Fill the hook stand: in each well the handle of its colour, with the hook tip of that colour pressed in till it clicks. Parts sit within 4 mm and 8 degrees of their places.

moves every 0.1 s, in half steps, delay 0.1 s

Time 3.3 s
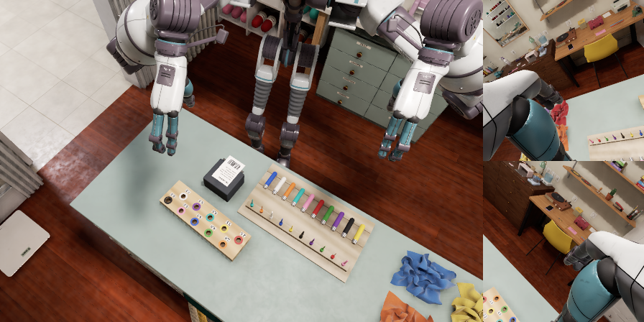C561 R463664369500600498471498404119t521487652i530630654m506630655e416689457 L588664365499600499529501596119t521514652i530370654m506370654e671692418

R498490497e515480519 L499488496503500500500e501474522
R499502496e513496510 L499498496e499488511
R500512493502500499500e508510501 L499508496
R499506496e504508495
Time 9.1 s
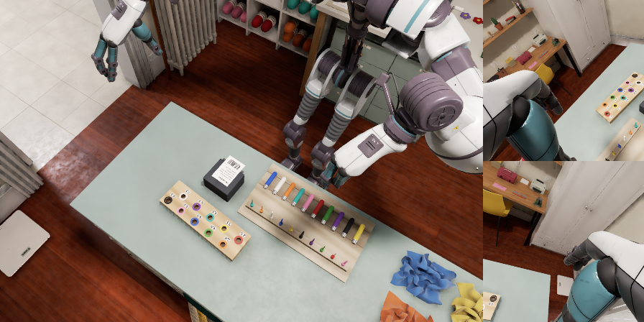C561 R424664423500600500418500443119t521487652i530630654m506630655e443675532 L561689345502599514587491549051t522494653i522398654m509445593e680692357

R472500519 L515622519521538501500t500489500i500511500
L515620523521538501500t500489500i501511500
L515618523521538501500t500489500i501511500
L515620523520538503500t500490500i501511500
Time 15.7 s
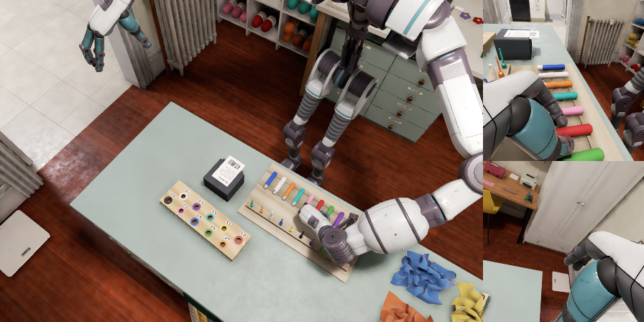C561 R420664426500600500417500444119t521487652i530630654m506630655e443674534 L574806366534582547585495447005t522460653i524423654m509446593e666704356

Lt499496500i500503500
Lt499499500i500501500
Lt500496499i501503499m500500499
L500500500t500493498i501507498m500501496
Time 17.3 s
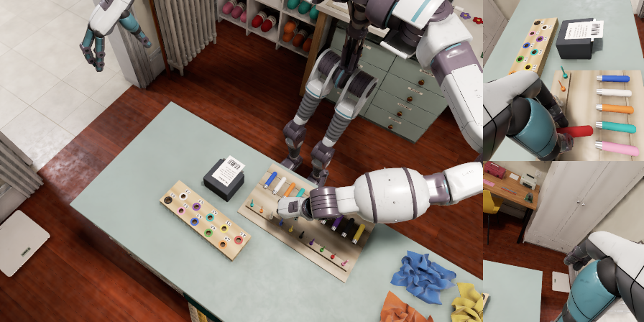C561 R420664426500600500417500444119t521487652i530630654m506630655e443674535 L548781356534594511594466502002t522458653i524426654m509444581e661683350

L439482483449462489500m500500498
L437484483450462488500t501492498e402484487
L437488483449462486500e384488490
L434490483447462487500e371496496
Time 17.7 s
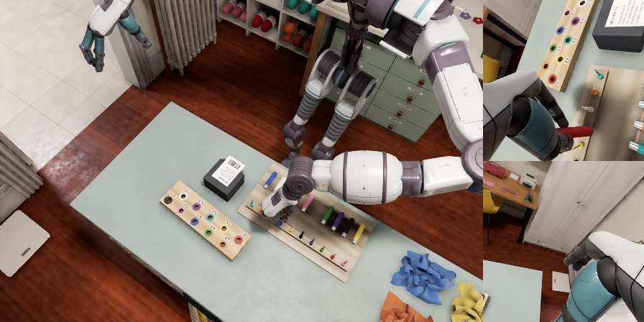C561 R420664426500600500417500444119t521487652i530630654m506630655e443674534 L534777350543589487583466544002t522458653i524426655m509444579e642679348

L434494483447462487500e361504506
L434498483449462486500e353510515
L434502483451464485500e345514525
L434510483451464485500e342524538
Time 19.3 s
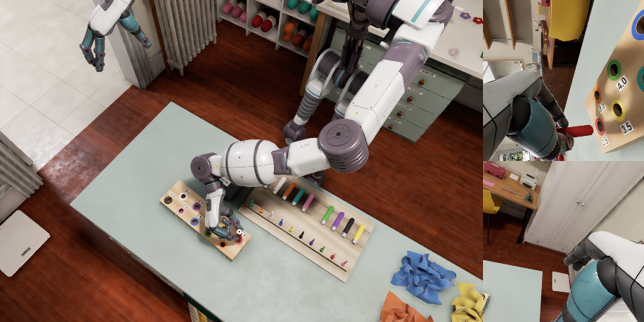C561 R420664426500600500417500444119t521487652i530630654m506630655e443675534 L498784339572560464542505591002t523458653i524426655m509445580e570696372

Lt500497499m500501504
hold
hold
L499508498499500498500
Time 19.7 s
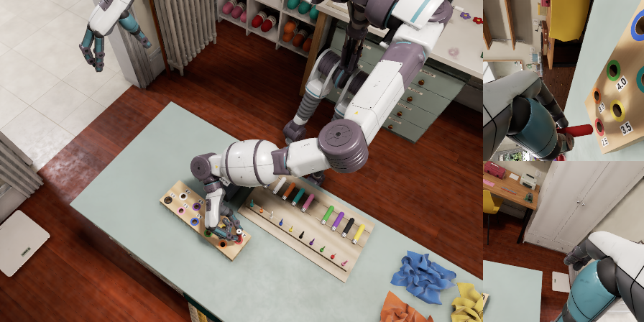C561 R420664426500600500417500444119t521487652i530630654m506630655e443675534 L498784339572560464542505591002t523458653i524426655m509446583e570696372

L498514497
L499520498500500497500
L500518497
L502518499
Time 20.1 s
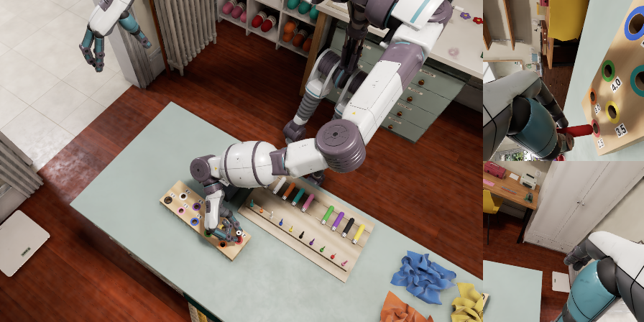C561 R420664426500600500417500444119t521487652i530630654m506630655e443675534 L497788338573558464542504591002t523458653i524426655m509446583e569698373

L502514499
L500508500
hold
hold
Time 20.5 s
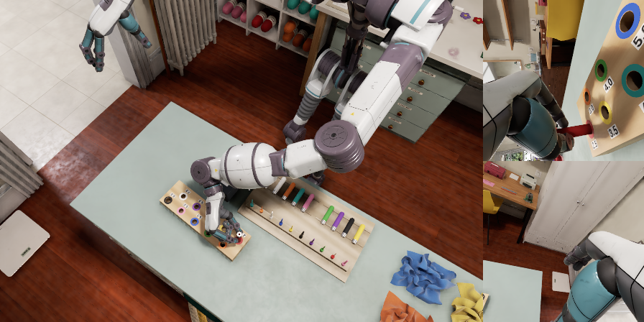C561 R420664426500600500417500444119t521487652i530630654m506630655e443674534 L497789338573559464542504591002t523458653i524426655m509446583e569700374

L500508500
L500516500
L500522500
L500522500
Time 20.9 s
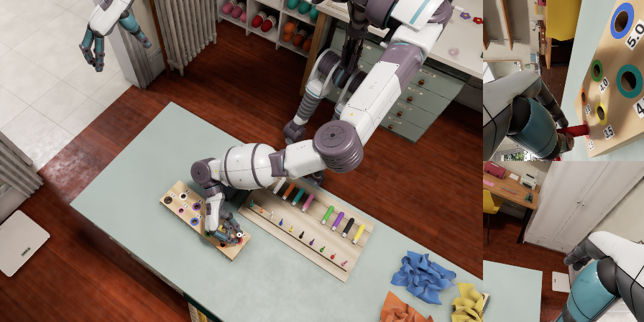C561 R420664426500600500417500444119t521487652i530630654m506630655e443675534 L498793338573558464542504591002t523458653i524426655m509446583e568701375

L500518500
L498512501i500503499m500500501
Lt500499500i500501500
L500502500t501500500i500499500m500500499
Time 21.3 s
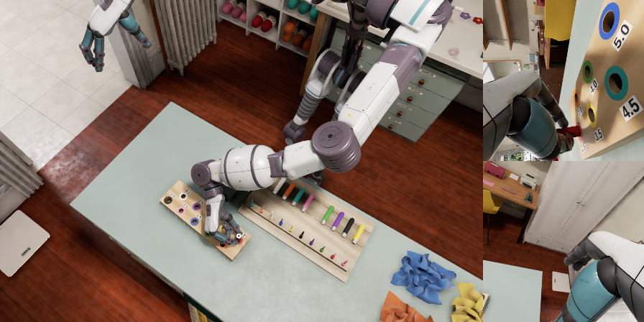C561 R420664426500600500417500444119t521487652i530630654m506630655e443674534 L497795338573558464542505591003t522459653i524425655m509446584e568703376

Lt501501500m500500499
Lt501501500i500499500
Lt500502500i500499500
Lt500504500i500497500
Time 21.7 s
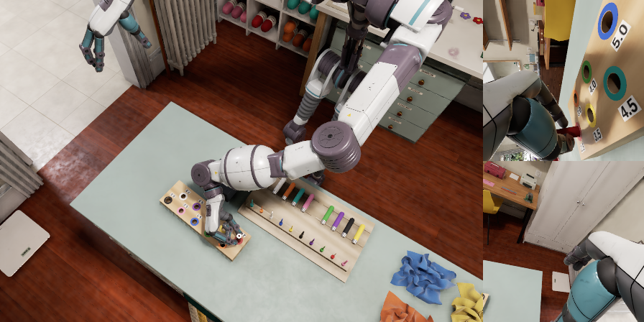C561 R420664426500600500417500444119t521487652i530630654m506630655e443675534 L497795338572559464542504591004t523460653i524424655m509446583e568703376

Lt499507500i499493500m500500503
Lm500500506
Lm500500506
L498498501m500500506
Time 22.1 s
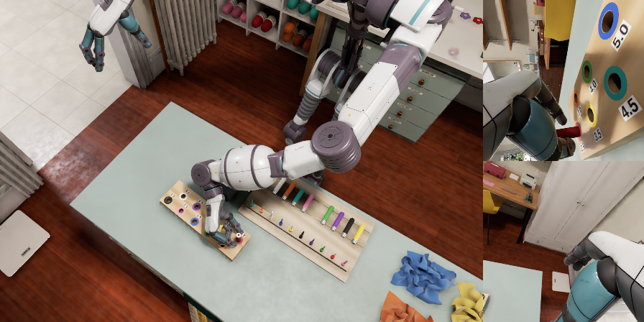C561 R420664426500600500417500444119t521487652i530630654m506630655e443675534 L497795338572559464542505591014t522466653i523418655m509446588e568703376

L489492506i500499500e488492507
L480482513m500500503e482486509
L471468525504504502500
L475460537510508503500
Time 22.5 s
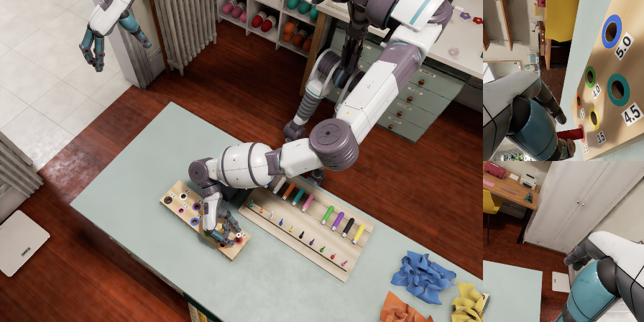C561 R420664426500600500417500444119t521487652i530630654m506630655e443675534 L493790342571560463543503590015t522467653i523417655m509446592e566701377

L495456546519516505500
L522460551530522507500t500499500i500502500
L544470547540528510500t499496500i500505500e597452426
L553476543546534510500e614456425
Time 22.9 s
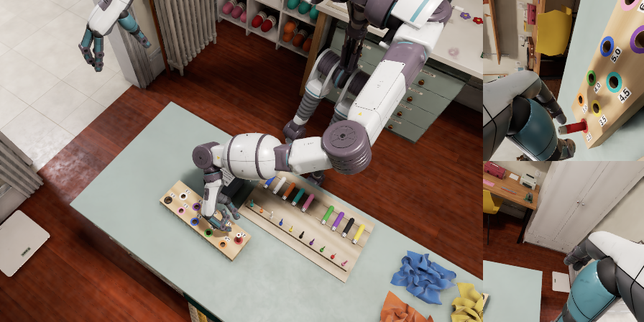C561 R420664426500600500417500444119t521487652i530630654m506630655e443675534 L496784351563569465556490582013t522466653i523419655m509446592e577692366

L555482539548536513500t500498500e626468431
L555486536550536512500t501494499i501506499m500500498e632480442
L557490535551536511500t500499500i500501500m500500501e633488451
L557494532553536513500t500499500i500503500m499500500e632492462
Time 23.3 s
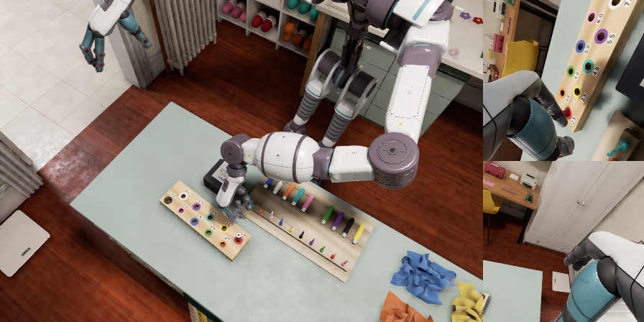C561 R420664426500600500417500444119t521487652i530630654m506630655e443675535 L508782360548585478579470553006t522461653i524424655m509446592e603687354

L558498529553536513500t500502501i500498501m500500501
L558498526551536514500i500498500m500500501
L559506528553536513500
L558510526553536513500
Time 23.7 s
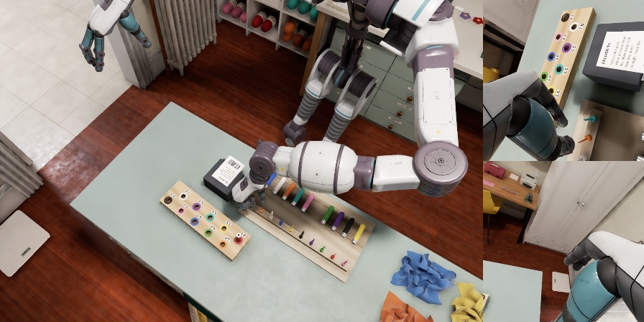C561 R420664426500600500417500444119t521487652i530630654m506630655e443675535 L518782366538592495591464522008t522463653i524422655m509446593e628687349

L554510524553538513500
L554512524551538514500
L554516524551536514500
L554520521551536511500
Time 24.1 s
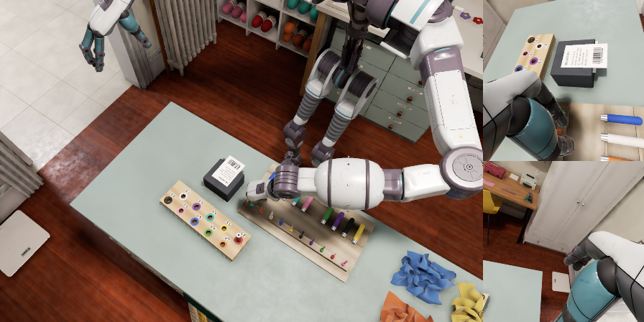C561 R420664426500600500417500444119t521487652i530630654m506630655e443674535 L528784373531593518595471485008t522463653i524422655m509446593e644693350

L554526524551536511500
L555532529549536511500
L560542532543530510500e519554515
L561548534536526508500e517548515
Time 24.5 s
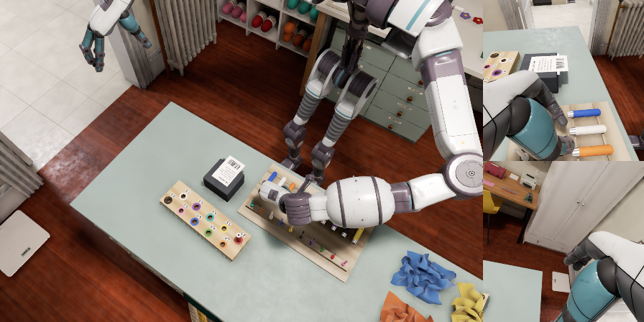C561 R420664426500600500417500444119t521487652i530630654m506630655e443674535 L540790380532586540588488455008t522463653i524422655m509446593e650704353

L549548528524516505500e513538513
L533540520513508500500
L515522509504502499500
L505510504
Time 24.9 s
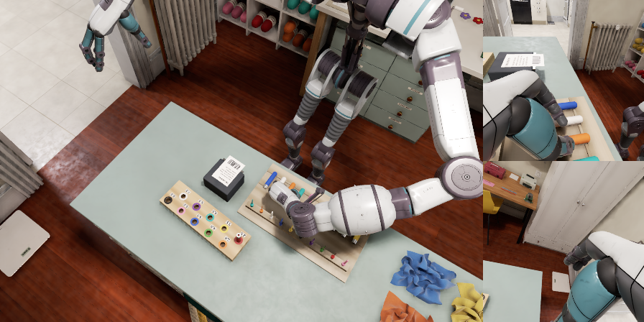C561 R420664426500600500417500444119t521487652i530630654m506630655e443674535 L547798385533582547585496447008t522463653i524422655m509446593e652709355

hold
L500502500
hold
hold
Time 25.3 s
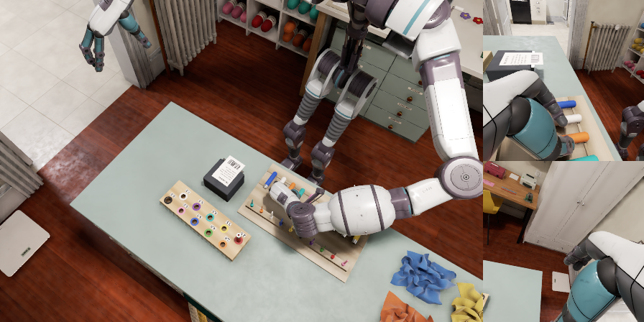C561 R420664426500600500417500444119t521487652i530630654m506630655e443674535 L547798385533582547585496447008t522463653i524422655m509446593e652709355

hold
L500510500
L501520502
L500528503
L500528500
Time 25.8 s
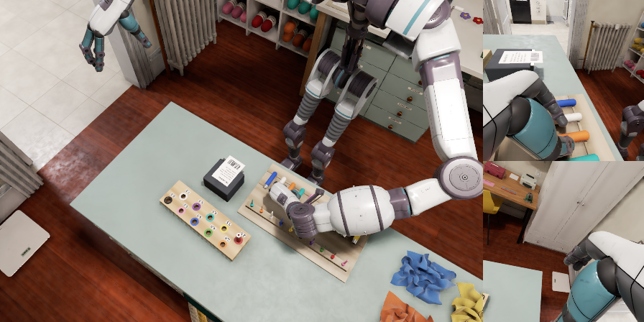C561 R420664426500600500417500444119t521487652i530630654m506630655e443675535 L548801385533582547585496447008t522463653i524422655m509446593e651711355

L499526498
L500520500t500497500i500501500
L498512501t500494500i500504500
L500506500t500494500
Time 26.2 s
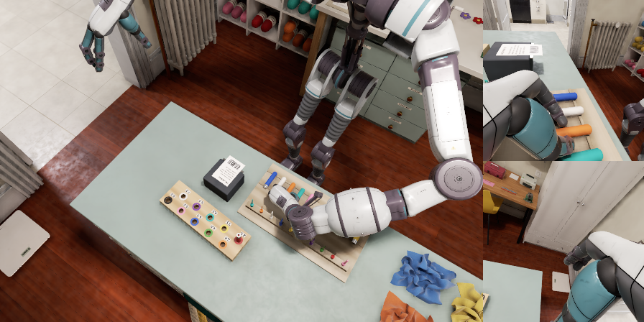C561 R420664426500600500417500444119t521487652i530630654m506630655e443674534 L548805385533582547585496447007t522461653i524422655m509446593e650714356

Lt499494499i500504500
Lt499497499i500501500
Lt500494498i501505498m500500498
Lt500491497i501508497m500501496
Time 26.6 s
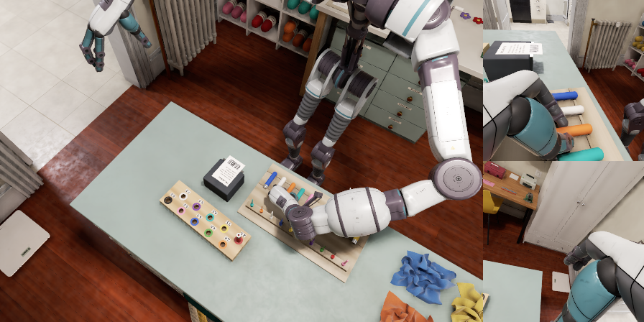C561 R420664426500600500417500444119t521487652i530630654m506630655e443675535 L547806385533582547585496447003t522458654i524424655m509446593e650714356

L500500500t500490497i501509497
L498480501m500500496
L494454499500498500500t500492498i501507498m500500496e508474491
L478426491494494499500t501496499i501504499m500500496e505456486
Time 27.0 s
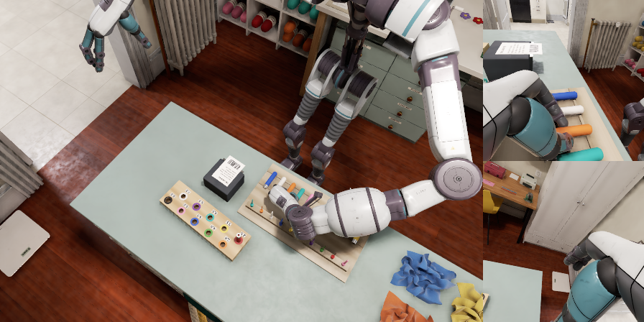C561 R420664425500600500417500444119t521487652i530630654m506630655e443675534 L547803385533582547585496447001t521457653i524425654m509446588e651711355

L462416484486490498500i500503499m500500496e498450484
L450422478475484497500e494444482
L448438475465476494500m500499498e491440482
L445452471458470494500e489438483
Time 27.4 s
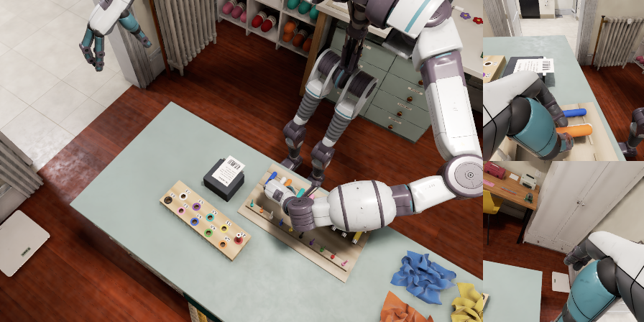C561 R420664426500600500417500444119t521487652i530630654m506630655e443675535 L538786380531588536590485459002t522458653i524425654m509446584e650700352

L447460470454468495500t501495499i501505499m500499499
L451472472452466494500t501494499i501506499m500499498
L450476471452466494500t501493498m500499497
L448482469450466493500t501492498i501507498
